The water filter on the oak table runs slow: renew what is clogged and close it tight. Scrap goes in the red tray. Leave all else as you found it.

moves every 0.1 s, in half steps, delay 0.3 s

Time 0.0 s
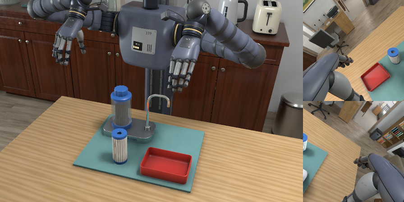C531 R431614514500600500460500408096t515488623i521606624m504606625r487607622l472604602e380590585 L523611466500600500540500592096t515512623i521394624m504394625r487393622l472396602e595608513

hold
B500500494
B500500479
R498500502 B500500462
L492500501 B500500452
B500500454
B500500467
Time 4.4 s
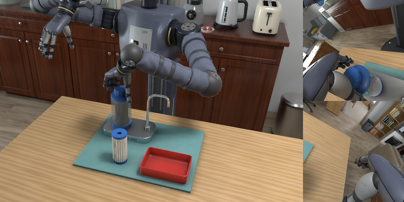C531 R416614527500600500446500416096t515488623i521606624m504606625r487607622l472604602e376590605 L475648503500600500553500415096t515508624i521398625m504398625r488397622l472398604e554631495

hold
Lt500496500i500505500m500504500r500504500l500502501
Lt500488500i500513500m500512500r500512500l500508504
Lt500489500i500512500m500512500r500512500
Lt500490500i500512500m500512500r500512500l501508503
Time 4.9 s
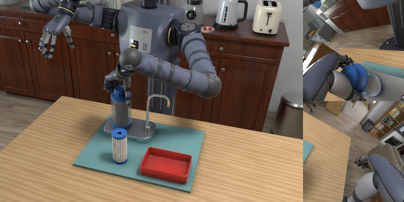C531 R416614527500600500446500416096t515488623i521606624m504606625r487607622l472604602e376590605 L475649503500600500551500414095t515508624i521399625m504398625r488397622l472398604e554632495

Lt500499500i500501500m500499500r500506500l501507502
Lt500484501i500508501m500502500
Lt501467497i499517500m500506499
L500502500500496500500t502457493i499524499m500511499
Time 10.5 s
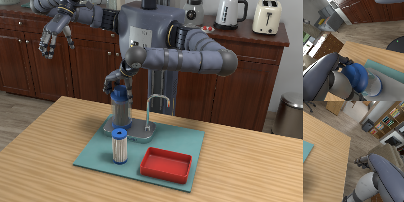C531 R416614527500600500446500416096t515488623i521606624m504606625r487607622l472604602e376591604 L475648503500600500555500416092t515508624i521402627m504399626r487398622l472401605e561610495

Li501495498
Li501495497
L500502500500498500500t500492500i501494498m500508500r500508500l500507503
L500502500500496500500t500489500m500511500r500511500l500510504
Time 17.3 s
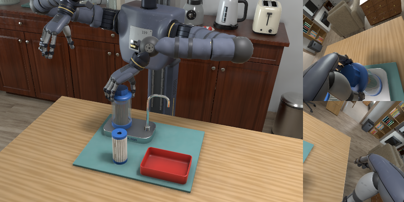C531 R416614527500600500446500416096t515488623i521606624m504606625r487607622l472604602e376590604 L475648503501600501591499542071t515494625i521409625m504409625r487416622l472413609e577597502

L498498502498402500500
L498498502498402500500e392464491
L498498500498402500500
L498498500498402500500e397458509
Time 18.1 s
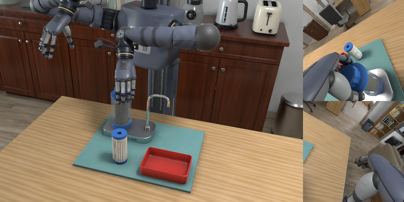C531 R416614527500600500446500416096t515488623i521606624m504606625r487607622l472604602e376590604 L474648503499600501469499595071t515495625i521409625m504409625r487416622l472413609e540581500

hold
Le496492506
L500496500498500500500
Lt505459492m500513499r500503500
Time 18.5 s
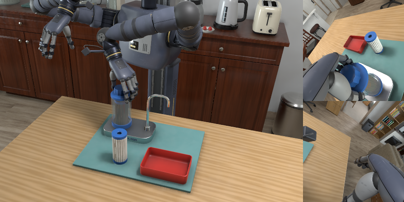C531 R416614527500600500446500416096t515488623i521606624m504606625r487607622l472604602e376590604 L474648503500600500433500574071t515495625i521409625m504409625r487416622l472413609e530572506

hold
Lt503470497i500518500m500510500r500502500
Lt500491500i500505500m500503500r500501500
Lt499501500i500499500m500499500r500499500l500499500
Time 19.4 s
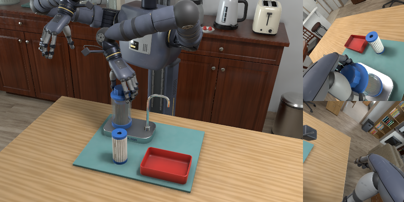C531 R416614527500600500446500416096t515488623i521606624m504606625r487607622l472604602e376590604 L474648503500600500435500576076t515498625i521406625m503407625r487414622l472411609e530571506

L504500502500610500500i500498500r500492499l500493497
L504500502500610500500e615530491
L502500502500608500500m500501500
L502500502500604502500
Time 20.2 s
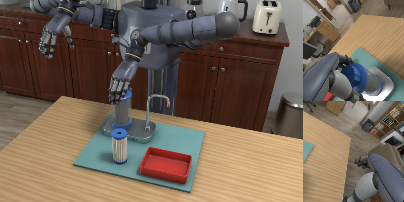C531 R416614527500600500446500416096t515488623i521606624m504606625r487607622l472604602e376590605 L475648504501600500575500566094t515508624i521399625m504399625r488398621l472399604e571582504

L500500498502574502500
L500500498502574502500e505552486
L500500498500578500500e488572475
L502502498500586500500e472574472
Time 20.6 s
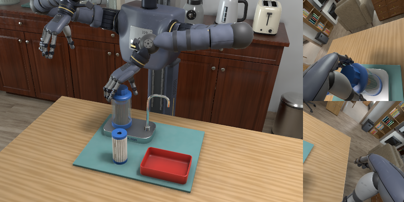C531 R416614527500600500446500416096t515488623i521606624m504606625r487607622l472604602e376590605 L475647504500600500599500514094t515508624i521399625m504399625r488398621l472399604e578590504

L502502498500596500500
L500500498500604500500
L498498498500604500500
L498500500500572500500
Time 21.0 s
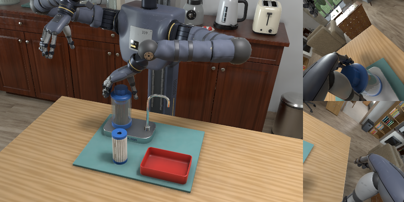C531 R416614527500600500446500416096t515488623i521606624m504606625r487607622l472604602e376591604 L475648503500600500592500460095t515508624i521399625m504399625r488398621l472399604e573604499

L498502500500530498500
hold
L502500500
Lt500497500i500503500m500503500r500503500
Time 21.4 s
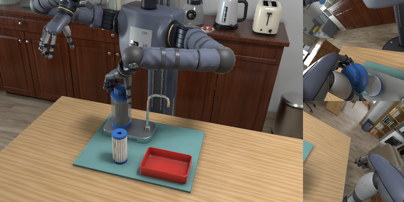C531 R415614527500600500446500416096t515488623i521606624m504606625r487607622l472604602e376591604 L475647503499600500552501415095t515508624i521399625m504399625r488398621l472399604e561607495

L500500500500498500500t500489500i500512500m500511500r500511500l500507503
L500502500500494500500t500488500i500513500m500512500r500513500l500508504
L500500502498460500500t500489500i500512500m500512500r500512500
L502500500498418500500i500503500m500501500r500506500l501508503e571486521
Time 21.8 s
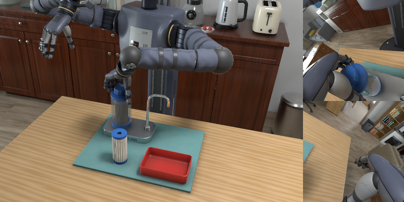C531 R416614527500600500446500416096t515488623i521606624m504606625r487607622l472604602e376591604 L475648503500600500552500414090t515506625i521402625m504401625r488400621l472399604e561606495

L502500500500400500500t501481500i499510501m500504500r500502500
L502498500500402502500t502465497i499518500m500509499e564470528
L500498500500408502500t504458494i499525499m500513499l500501500
L500498502500412500500r500507500
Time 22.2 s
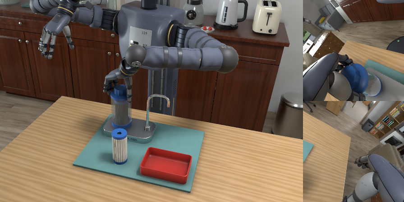C531 R416614527500600500446500416096t515488623i521606624m504606625r487607622l472604602e376590604 L475648503501600500581499441074t514497624i522409625m504408625r488414621l472410609e572604498

L498498502500416500500t503459492i498527498m500515498l500501500
L498500502500418500500
L498498500500418500500r501506500e480464499
L498498500500418500500
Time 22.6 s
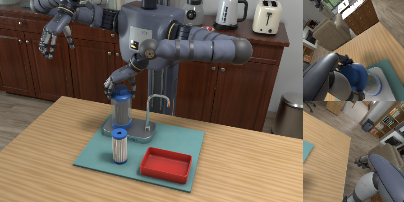C531 R416614527500600500446500416096t515488623i521606624m504606625r487607622l472604602e376591604 L475648504500600500599500513071t515494625i522409625m504408625r487415622l473413609e579598502

L498500500500410500500e441454490
L498500500500402500500
L498498500500396500500
L498498500500392500500e384456494
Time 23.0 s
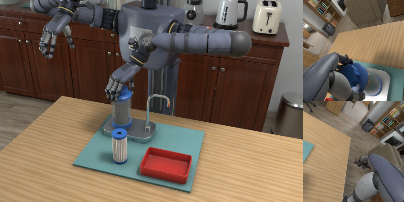C531 R416614527500600500446500416096t515488623i521606624m504606625r487607622l472604602e376590604 L475648504500600501578500562071t516494625i522409625m503409625r487415622l473413610e571591501

L498500498500390498500
L498500500500390498500e385466511
L500500500500390498500e398452525
L500500498500392500500e409434544
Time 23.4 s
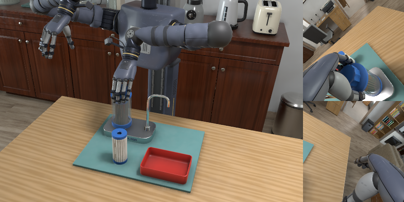C531 R416614527500600500446500416096t515488623i521606624m504606625r487607622l472604602e376590604 L474647503499600500511500599071t516495625i522409625m503409625r487416622l473413610e548582500

L500498500500426500500t500459492m501514499r501506499e441448538
L500498500500470500500
hold
hold
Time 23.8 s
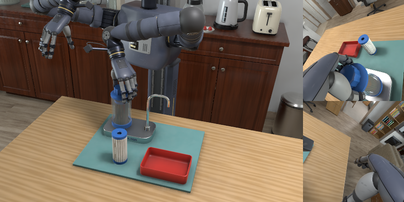C531 R416614527500600500446500416096t515488623i521606624m504606625r487607622l472604602e376590604 L474647503500600500437500578071t516495625i522409625m503409625r487416622l473413610e530571506

Lt501464495i499522499m501512499r501505500
L502498502500502500500t500485500i499509500m500505500r500502500
L502498502500504500500t500501500i500499500m500499500r500499500
L500498500500512500500t500502500i500498500m500498500r500498500l500499500
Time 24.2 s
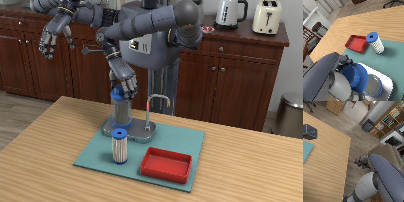C531 R416614527500600500446500416096t515488623i521606624m504606625r487607622l472604602e376590604 L474647503500600500433500574071t515495625i522410625m504409625r487416621l473413610e529571507

L500498502500548500500t499502500i500497500m500497500r500497500
L500498502500588500500t499503500i500497500m500496500r500496500l500497499e565496494
L502500502500608500500t499510499i500490500m500491500r500485500l500488495
L504500502500610500500i499494501r500486500l499488495e605518487
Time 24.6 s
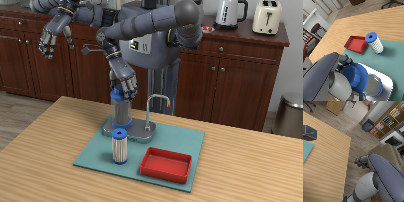C531 R416614527500600500446500416096t515488623i521606624m504606625r487607622l472604602e376590604 L474647503500600500446500584077t516499625i522407625m504407625r487413622l473412610e532570506

L504500502500610500500t500506500i499497500m500496500l500492497
L502500502500608500500e619542494
L502500500502604502500l500499500
L502500500502598502500t500499500e598550504
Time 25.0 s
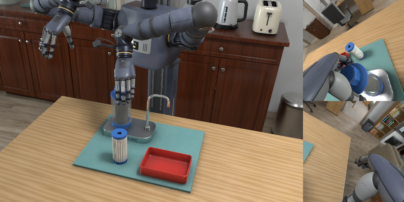C531 R416614527500600500446500416096t515488623i521606624m504606625r487607622l472604602e376590604 L474647504501600500524500597095t515508624i521399626m504398625r487399622l472400605e554574504

L502500500500590502500
L502500498500580502500
L500500498502576500500
L500500498502574500500
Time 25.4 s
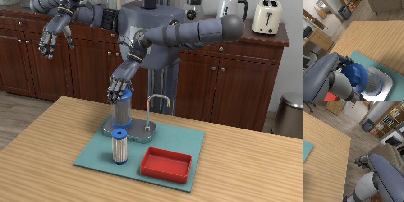C531 R416614527500600500446500416096t515488623i521606624m504606625r487607622l472604602e376590605 L475647504501600500584500555094t515508624i521399626m504398625r487398622l472399604e574584505

L500500498502576502500e507554486
L500500498500578502500e493570478
L502502496500584500500e474574472
L502502496500594500500
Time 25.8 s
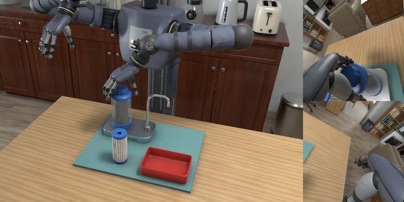C531 R416614527500600500446500416096t515488623i521606624m504606625r487607622l472604602e376590605 L475647504500600500600500501095t515508624i521399626m504398625r487398622l472399604e578593503

L500500498500602500500
L498498500500606500500
L498500500500578500500
L498502500500534500500
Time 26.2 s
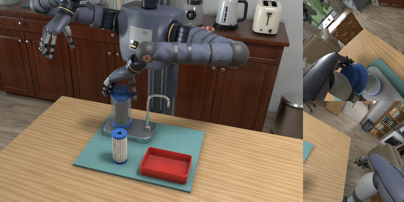C531 R416614527500600500446500416096t515488623i521606624m504606625r487607622l472604602e376590604 L475647503500600500584500445095t515508624i521399626m504398625r487398622l472399604e569605498

hold
hold
L502500500500496498500t500498501i500501500m500501500r500502500l500499499
L500500500500488498500t500489500i500509500m500510500r500510500l500505503
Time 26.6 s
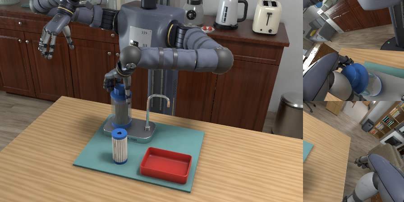C531 R415614527500600500446500416096t515488623i521606624m504606625r487607622l472604602e376590604 L475647503499600500551501414095t515508624i521399626m504398625r487398622l472399604e561607495

L500500500498450500500t500488500i500511500m500512500r500512500
L502500502498412500500t500491499i500509499m500511499r500512500e569488521
L504498502500402500500t500494500i500498500m500511500r500505500l501507503
L502498502500404502500t501487501i499506501m501503500r500501500e560468528
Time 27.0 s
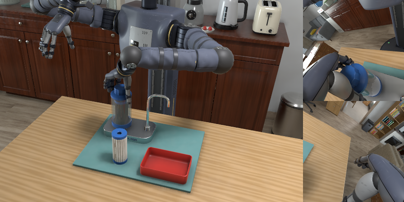C531 R415614527500600500446500416096t515488623i521606624m504606625r487607622l472604602e376590604 L475647503501600500565499424076t515498625i521407626m504407626r487407622l472403606e565606496

L500498502500408502500t503471499i499516501m501507500
L500498502500414502500t504459494i499524500m501512499
L498498502500418502500i499523499
L498498502500418500500t503461493i499525499m500515499r500501500l500501500e492468503
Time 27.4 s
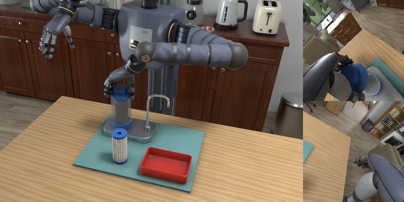C531 R416614527500600500446500416096t515488623i521606624m504606625r487607622l472604602e376591604 L475647503501600500597499477073t514495625i521407626m504408626r487412622l473409609e577601501

L496498502500418500500e478458499
L496498500500416500500
L498498500500408500500t504461492m500514498e437456490
L498498500500402500500
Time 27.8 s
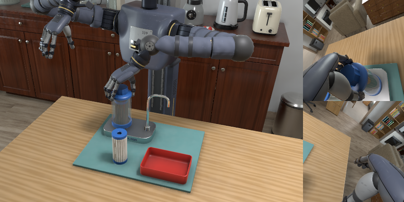C531 R416614527500600500446500416096t515488623i521606624m504606625r487607622l472604602e376590604 L475647504501600500592499538071t515493625i521407626m504408626r487412622l473411609e577594502

L496498498500396500500
L496498498500390500500e382456494
L498498498498388500500
L498498498500390498500e389460515
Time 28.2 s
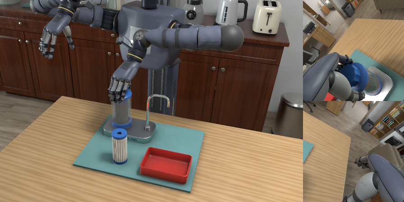C531 R416614527500600500446500416096t515488623i521606624m504606625r487607622l472604602e376591604 L475647504500600501546499589071t516493625i521408626m503408625r487413622l473411609e560585500

L498498498500390498500e398446531
L500498496500396498500e413446538
L500498498500434498500
hold
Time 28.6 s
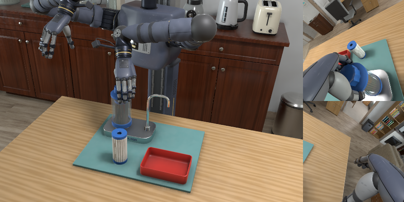C531 R416614527500600500446500416096t515488623i521606624m504606625r487607622l472604602e376590604 L474647504499600500457500590071t516494625i521408626m503409625r487413622l473411609e536576503

L502498498502496500500t502461493m501514499
hold
Lt501470496i499518500m501510499
Lt500490500i500506501m500504500
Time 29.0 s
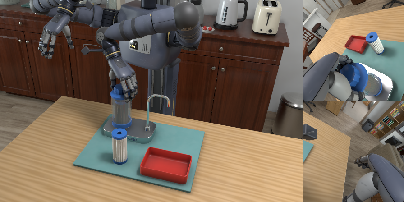C531 R416614527500600500446500416096t515488623i521606624m504606625r487607622l472604602e376590604 L474647503500600500433500574071t515494625i521408626m503408625r487413622l473411609e530572505

Lt500501500i500499500m500499500r500499500l500499500
L502498500500502500500t500502500i500498500m500498500r500497500e502492504
L502498500500512500500t500502500i500497500m500496500r500496500l500497499
L500498502500550500500t500502500i500496500m500495500r500495500l500496498
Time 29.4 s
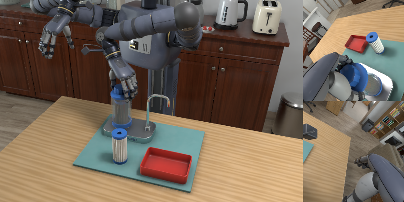C531 R416614527500600500446500416096t515488623i521606624m504606625r487607622l472604602e376590604 L474647503500600500433500574073t515495625i521407626m503408626r487413622l473411609e530572505

L502500502500588500500t500512499i500493500m500491500r500489500l500490496
L504500502500606500500m501495500r500490500l499491496e589506490
L504500502500610500500t500506500l500495498
L502500502500610500500i500501500l500498499e615530491
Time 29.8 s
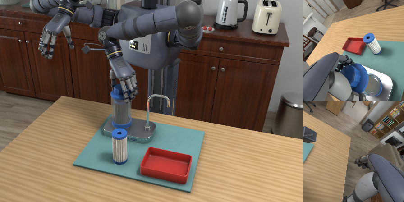C531 R415614527500600500446500416096t515488623i521606624m504606625r487607622l472604602e376590604 L474647503500600500454500589082t515499625i521403626m503403626r487407622l473407607e537572505

L502500502500608502500
L502500502502604502500e612548501
L502500500502598500500i500497499
L502500500500590500500
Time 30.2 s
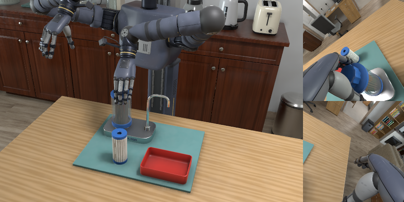C531 R416614527500600500446500416096t515488623i521606624m504606625r487607622l472604602e376591604 L474647504501600500534500594094t515508624i521401626m504399626r487399622l472399604e561578503

L502502502500582502500i500496498
L502500500502578502500i500496498
L500500498502576500500i501496498
L500500498502574500500i501496497e503546488
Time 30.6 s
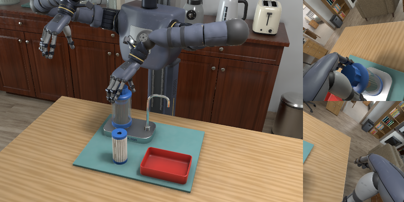C531 R416614527500600500446500416096t515488623i521606624m504606625r487607622l472604602e376590605 L475647504501600499587500549093t515508624i521401626m504399626r487399622l473400604e576587504

L500500498500576500500i501494497e491564479
L502500498500586500500i500498499e474574472
L502502498500594500500i500501501
L500502498502602500500
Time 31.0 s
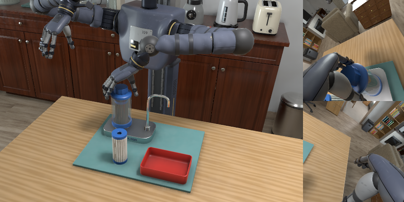C531 R416614527500600500446500416096t515488623i521606624m504606625r487607622l472604602e376591604 L475647504501600500600499494094t515508624i521398625m504399626r487399622l473400604e578598502

L498500498500606500500
L498500500500578500500
L498500500500534500500
hold
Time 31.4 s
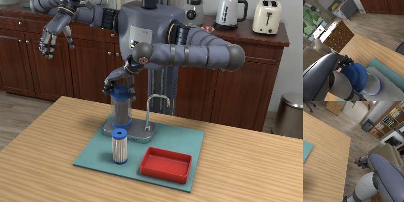C531 R416614527500600500446500416096t515488623i521606624m504606625r487607622l472604602e376590604 L476647503500600500571500430095t515508624i521398625m504399626r487399622l473400604e565607496

hold
hold
hold
L498500500500498500500t500494500i500507500m500505500r500505500l500505502
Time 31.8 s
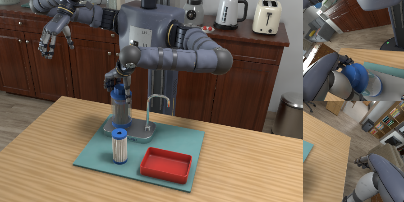C531 R416614527500600500446500416096t515488623i521606624m504606625r487607622l472604602e376590604 L475647503500600500551500414094t515508624i521398625m504399626r487399622l473400604e561607495

L500502500500488500500t500488500i500513500m500511500r500512500l500510504
L502502500500452500500t500489500i500511500m500511500r500512500l500511504
L502500502498416500500t500490500m500512500r500511500l499506501e569488521
L502498502498400500500t500495501m500501500r500504500l499499500
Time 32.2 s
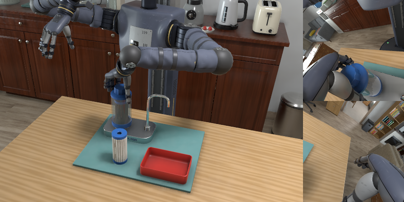C531 R416614527500600500446500416096t515488623i521606624m504606625r487607622l472604602e376590604 L475647503500600500555500416081t515501625i521407626m504405626r487405622l473407608e562607495

L502498500500398500500t501478499i499513500m500505499e564468528
L500498500500406502500t503463496i499521500m500510499
L500498502500414502500t503459493i499525499m500513499
L498498502500416502500t503459492i498526498m500515498r500502500l500501500
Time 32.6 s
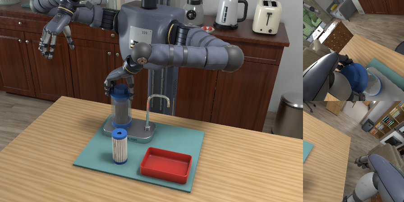C531 R416614527500600500446500416096t515488623i521606624m504606625r487607622l472604602e376590605 L475647503501600500592499461074t514497625i522408625m504408626r487414622l473414610e575603500

L498498500500416500500i498527498r501506500e490466503
L496498500500416500500e474456498
L496498500500412500500
L498498500500406500500
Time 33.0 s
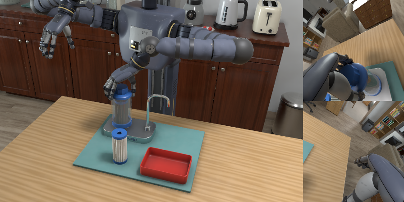C531 R416614527500600500446500416096t515488623i521606624m504606625r487607622l472604602e376590604 L475647504500600500597500525070t515493625i522408625m503408625r487413622l472413610e578597502

L498498500500400500500e411452486
L498498500500396500500
L498498498500396498500e386456497
L498496498500394498500
